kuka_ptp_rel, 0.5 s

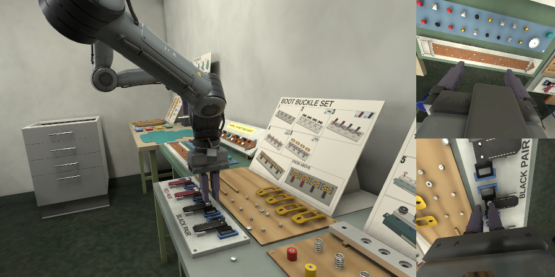R joints -15 44 -28 96 -45 -48 -9, 229 -322 847, 0 0 -100, -100 1 0, 17. L joints -13 -2 9 113 3 -100 -12, 351 303 1003, 0 0 -100, 0 -100 0, 94. Torso joints 674. Base. Camera 28 -943 1130, 31 93 -20, 94 -33 -7

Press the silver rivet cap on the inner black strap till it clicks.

R: PTP_REL {A1 0.70, A2 -0.76, A3 -1.02, A4 -2.08, A5 1.85, A6 0.63, A7 -1.82}
L: PTP_REL {A1 0.07, A2 0.03, A3 0.09, A4 0.03, A5 -0.01, A6 -0.08, A7 -0.07}
